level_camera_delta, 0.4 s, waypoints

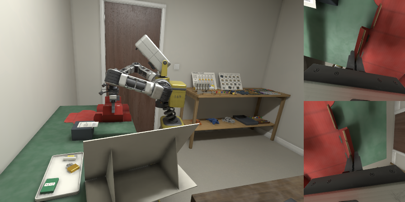R -316 419 1404, -4 98 17, -20 -18 96, 2. L -257 419 1129, 4 98 -17, -21 17 96, 2. Base. Camera 517, 2 28 96, 100 -6 0

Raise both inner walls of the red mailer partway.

R494508528469500493528 L506508471530500507528 B500500500
